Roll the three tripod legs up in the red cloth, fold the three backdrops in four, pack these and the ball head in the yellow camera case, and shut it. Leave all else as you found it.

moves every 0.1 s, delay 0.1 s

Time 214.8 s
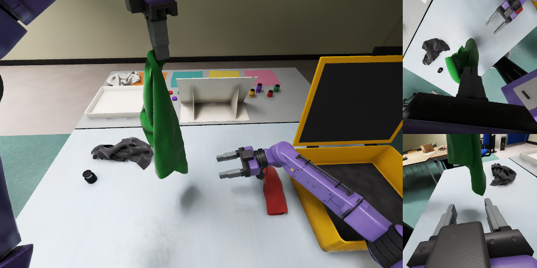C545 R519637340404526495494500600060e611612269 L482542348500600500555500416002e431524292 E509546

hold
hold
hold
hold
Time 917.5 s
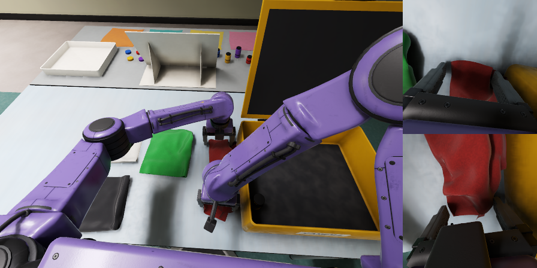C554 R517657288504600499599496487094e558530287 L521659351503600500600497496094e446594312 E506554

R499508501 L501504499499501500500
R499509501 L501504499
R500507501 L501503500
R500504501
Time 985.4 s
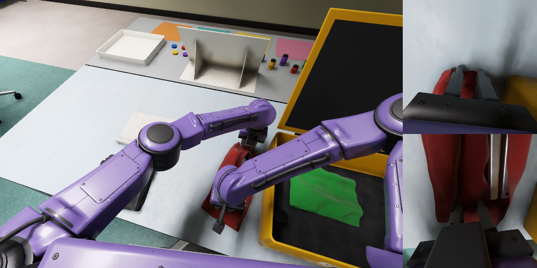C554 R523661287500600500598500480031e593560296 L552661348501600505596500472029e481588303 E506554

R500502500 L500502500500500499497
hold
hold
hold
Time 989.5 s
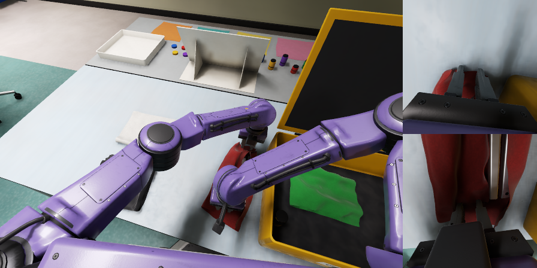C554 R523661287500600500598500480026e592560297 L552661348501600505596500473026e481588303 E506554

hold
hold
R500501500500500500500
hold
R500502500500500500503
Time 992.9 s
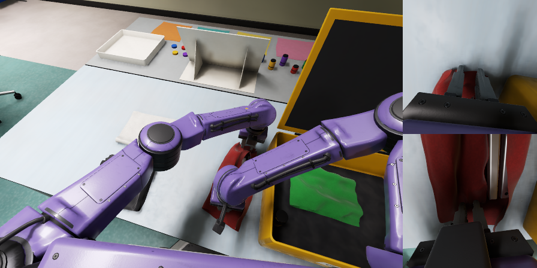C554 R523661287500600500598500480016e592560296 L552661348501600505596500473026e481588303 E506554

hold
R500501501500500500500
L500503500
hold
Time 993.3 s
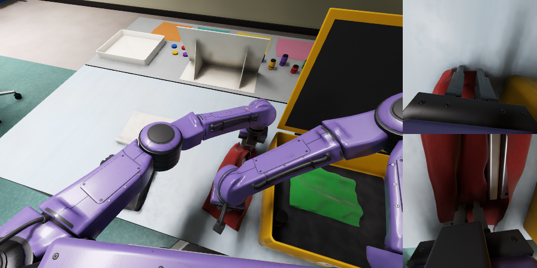C554 R523661287500600500598500480025e593560296 L552661348501600505596500473026e481588303 E506554

L500502500
hold
R500502500
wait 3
R500501500 L501503500
R500501500500500500495 L501503500500500500495
hold
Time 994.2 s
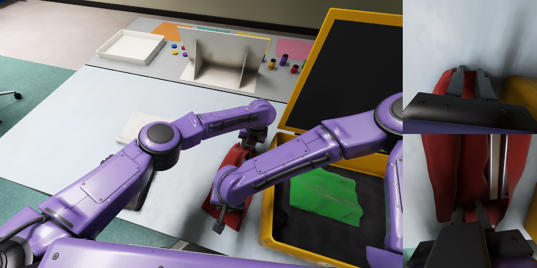C554 R523661287500600500598500480025e592560296 L552661348501600505596500473026e481588303 E506554

L500502500
R500502501 L500502500500500499497
hold
hold
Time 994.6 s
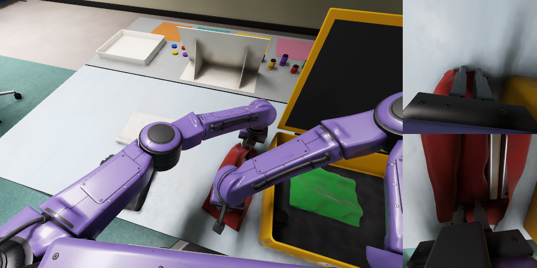C554 R523661287500600500598500480020e592560296 L552661348501600505596500472018e481588303 E506554

R500501501500500501495 L501503500500500500497
hold
L501502500
R500502500
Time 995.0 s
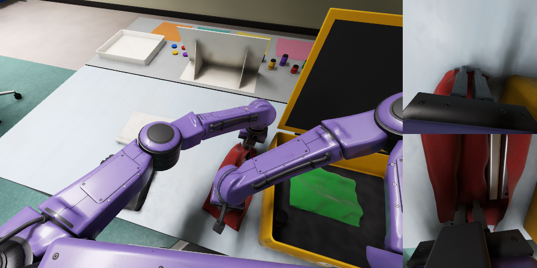C554 R523661287500600500598500480016e593560296 L552661348501600505596500472016e481588303 E506554

R500502500500500500495 L500502500500500499495
hold
R500502500500500500497
R500501501
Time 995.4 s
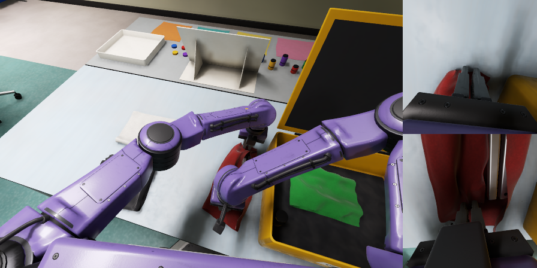C554 R523661287500600500598500480011e592560296 L552661348501600505596500472011e480588303 E506554

R500501501500500500504
hold
R500502500
hold
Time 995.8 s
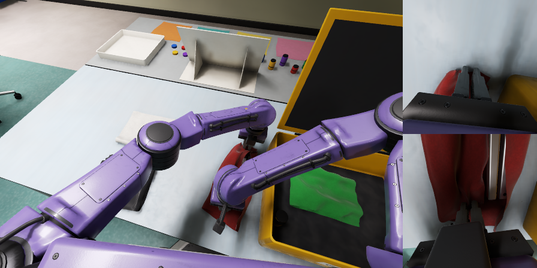C554 R523661287500600500598500480010e592560296 L552661348502600505596500472011e480588304 E506554

hold
hold
R500501501
hold
hold
R500502500
hold
hold
hold
R500501501
hold
hold
R500502500
hold
hold
hold
R500501501
hold
R500502501
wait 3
R500501500
hold
hold
R500502501
hold
hold
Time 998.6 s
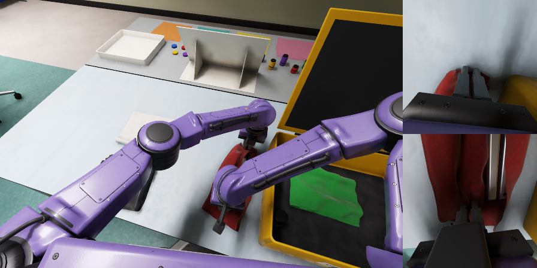C554 R523661287500600500598500480010e592560296 L552661348502600505596500472011e480588304 E506554

hold
R500501500
hold
hold
R500502501
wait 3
R500501500
hold
hold
R500502501
hold
hold
R500501500500500500497 L501503501500500500497
hold
L500502500
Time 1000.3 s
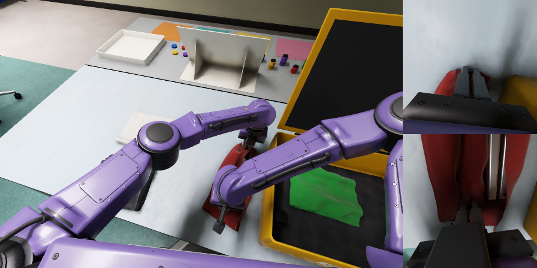C554 R523661287500600500598500480004e592559296 L552661348502600505596500472009e480588303 E506554

R500502501500500501504
R500502501500500501495 L500502500500500500495
hold
L501503500
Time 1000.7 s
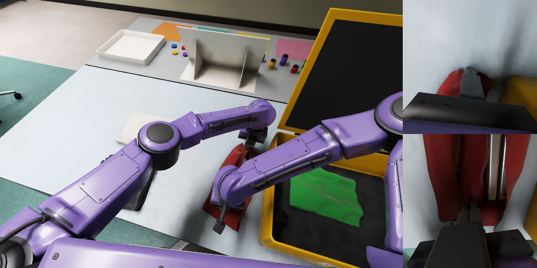C554 R523661287500600500598500480006e592559296 L552661348502600505596500472000e480588303 E506554

hold
R500501500
L501502500
hold
R500502501
hold
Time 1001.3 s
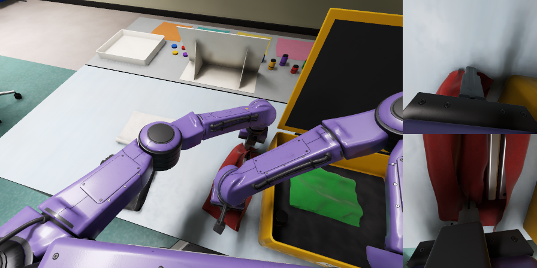C554 R523661287500600500598500480002e592559296 L552661348501600505596500472000e481588303 E506554

hold
R500500500 L500501500
R499499501 L500499500
R499495501 L499496500
R498491501 L498492500
R497487501 L497488500
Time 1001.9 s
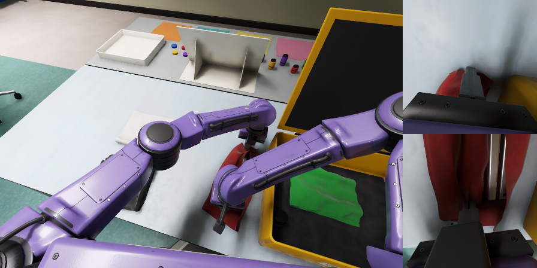C554 R523661287499600500598501480002e592559296 L552661347501600505596500472000e480588303 E506554

R497485501 L496485500
R497485501500501499500 L496484500
R497484502 L496484500
R497485501e501493497 L496485500
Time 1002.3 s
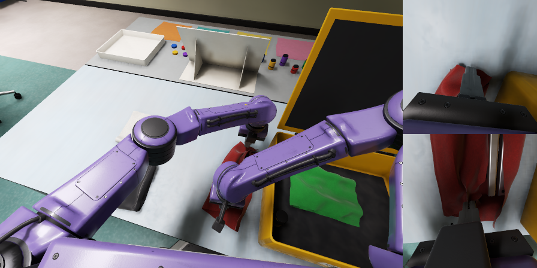C554 R522657287499600500598501480002e592556295 L551657348502600505596500472000e478585305 E506554

R497486502e502494497 L497487500
R498490501 L497490500
R498493501 L498493501
hold
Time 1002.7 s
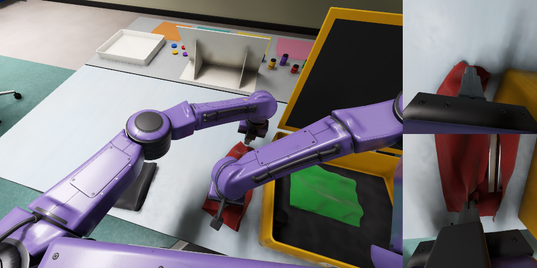C554 R521651288500600500598500479002e592553294 L550652348502600505596500472000e475582307 E506554

hold
hold
hold
L500500499500499499540
hold
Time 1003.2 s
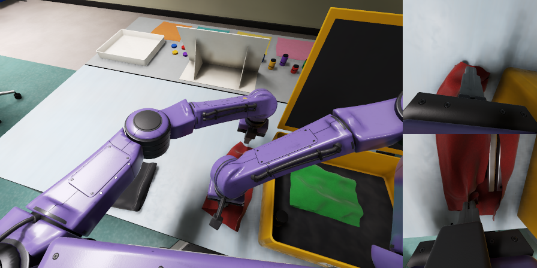C554 R521651288500600500598500479002e592552294 L549651348501600505596500472000e475582307 E506554

hold
L500500500500500500500
hold
L500500500
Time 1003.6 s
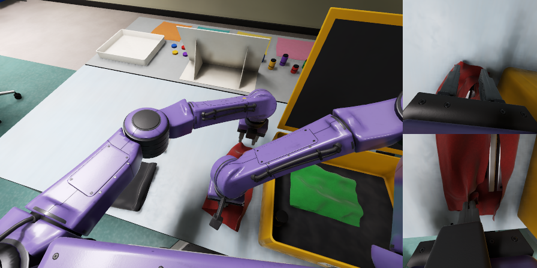C554 R521651288500600500598500479002e592552294 L549651348502600505596499473040e474582308 E506554

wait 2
L500501500
L501503499
L502507498499501501500
L503510496499501501503
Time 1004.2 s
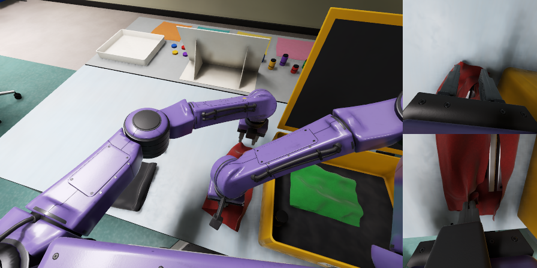C554 R521651288500600500598500479002e592552294 L549651348502600505596499473040e474582307 E506554

L503514495498502501500
L504516494498502501500
L504516494498502501500
L504514495
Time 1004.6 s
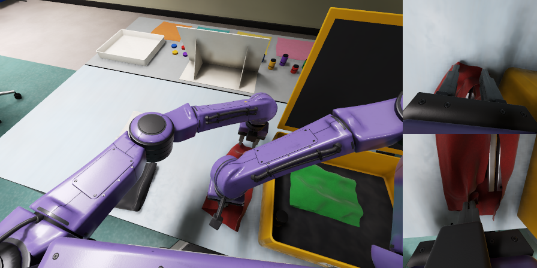C554 R521651288500600500598500479002e592552294 L550655346501600503596500471043e477584306 E506554

L503511496499501500500
L502508497499501500500
hold
hold
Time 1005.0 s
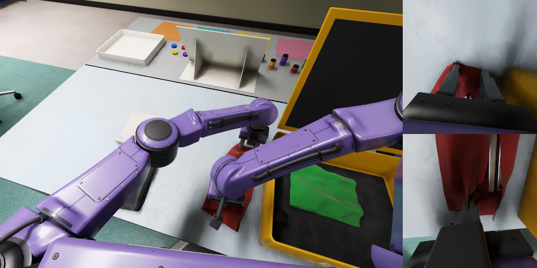C554 R521651288500600500598500479002e592552294 L551659345500600502595500470043e480586304 E506554

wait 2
L500501500
L500503500
hold
L500503500
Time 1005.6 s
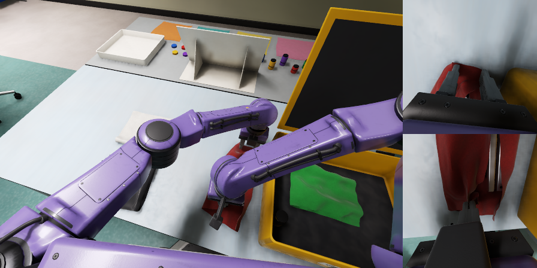C554 R521651288500600500598500479002e592552294 L552660345500600501595500469043e480587304 E506554

hold
L500503500500500500496
hold
hold
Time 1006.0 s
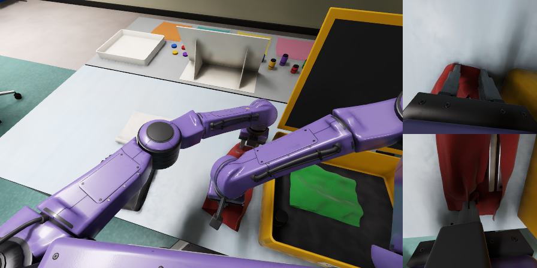C554 R521651288500600500598500479002e592552294 L552661345500600502595500469039e480587303 E506554

hold
hold
L500502500
L500503500
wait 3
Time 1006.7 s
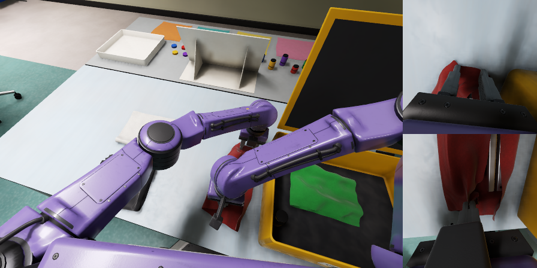C554 R521651288500600500598500479002e592552294 L552661345500600502595500469039e481587303 E506554

hold
hold
L500503500
hold
hold
hold
hold
hold
hold
hold
L500502500
hold
L500503500
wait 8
L500502500
hold
L500503500
hold
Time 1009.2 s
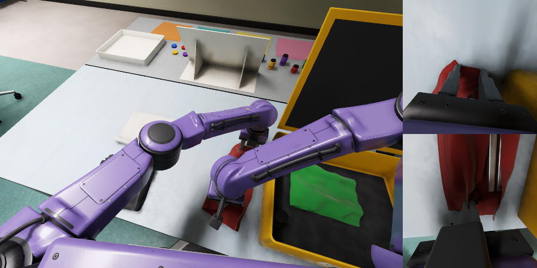C554 R521651288500600500598500479002e592552294 L552661345500600502595500470039e481587303 E506554

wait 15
L500502500500500500494
hold
L500503500
hold
L500503500500500500495
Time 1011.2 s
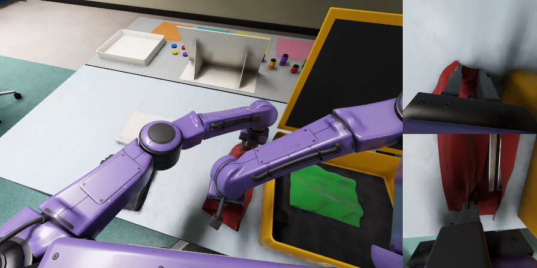C554 R521651288500600500598500479002e592552294 L552661345500600502595501470033e481587303 E506554

hold
L500503500500500500497
hold
L500503500500500500497
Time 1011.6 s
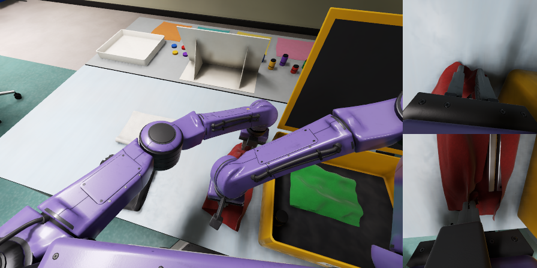C554 R521651288500600500598500479002e592552294 L552661345500600502595501470026e481587303 E506554

hold
L500503500500500500497
hold
L500503500500500500497
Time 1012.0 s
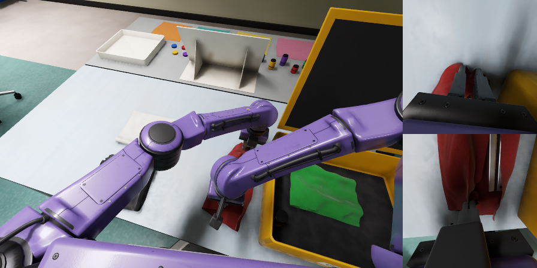C554 R521651288500600500598500479002e592552294 L552661345500600502595501470020e481587303 E506554

hold
L499503500500500500497
hold
L500503500500500499496
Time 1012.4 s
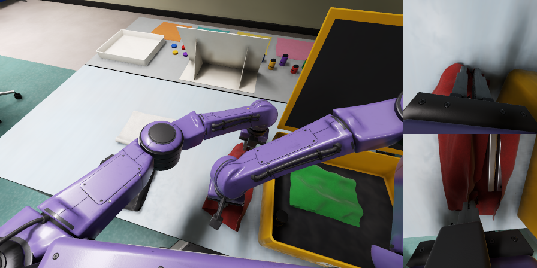C554 R521651288500600500598500479002e592552294 L552661345500600502595501470015e481587303 E506554

hold
L500502500500500500497
hold
L500503500500500500497
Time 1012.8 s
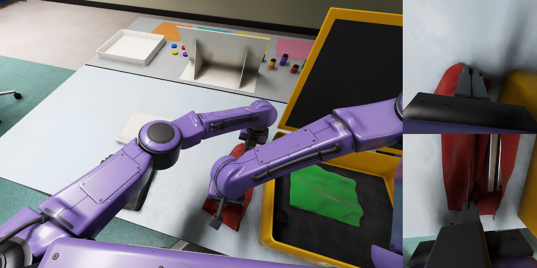C554 R521651288500600500598500479002e592552294 L552661345501600502595500470007e481587303 E506554

hold
hold
hold
hold
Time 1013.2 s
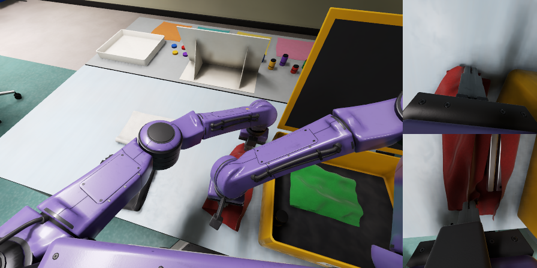C554 R521651288500600500598500479002e592552294 L552661345501600502595500470002e481587303 E506554

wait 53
R500499500 L500502500
R500498500 L500499500
R500496500 L499494500500501501500
R499495501 L499487500499501501500
R498493501500501500500 L498481500
R497491501 L497478501499500500500
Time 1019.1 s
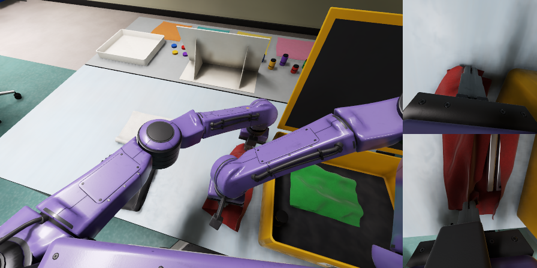C554 R521650288500600500598500479002e592552294 L552660345500600501595500469002e480586303 E506554

R496490501 L495478502499500500500
R495489501 L493478503
R493488502500501501500 L491478504
R491486503 L488477506
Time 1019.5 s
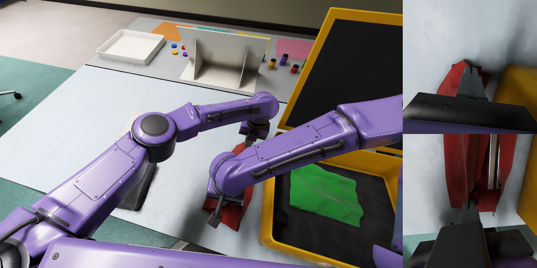C554 R520647288500600500598500478002e592549293 L550653345500600500595500469002e478582306 E506554

R488484504e495495500 L484477508
R486483505 L480478510e478489510
R484484506499501500500 L476479512e478491511
R483485506 L475481513
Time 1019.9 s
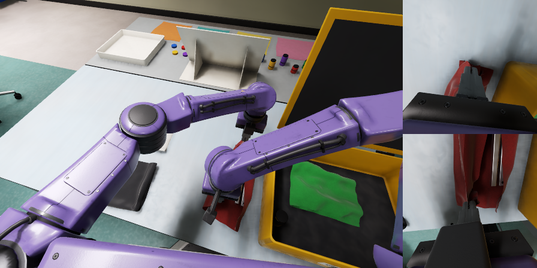C554 R516642290499600500597501477002e590548293 L546645348500600500595500469002e472578309 E506554

R482487507 L474483514
R482489507 L474486514
R482492507 L474490515
R482495507501501500500 L475494515
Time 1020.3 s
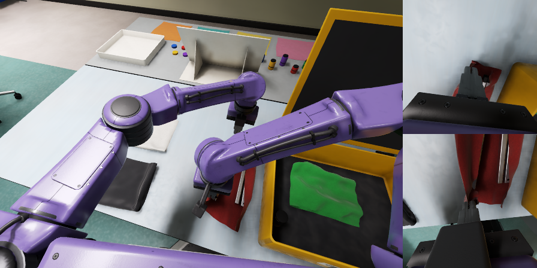C554 R511638292500600499597500477002e586546294 L538640352500600500595500469002e464575312 E506554

R482498508e484502505 L476498515
R482500509e484504505 L477500515499499500500
R482502510500501500500e485507506 L477501516
R482504511500501500500 L478502517
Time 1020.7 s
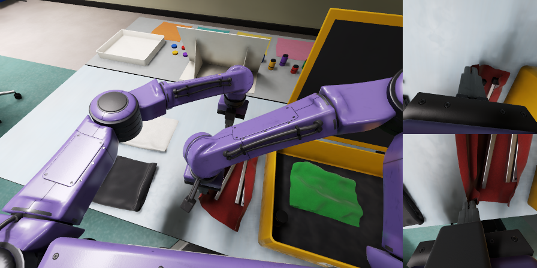C554 R505636294500600500597500476002e581545295 L530638357500600500595500469002e459574313 E506554

R482505512 L478503517500499500500
R482507513500502501500 L477505518
R482508513 L477507519
R481510513 L477509520501499501500e493507501
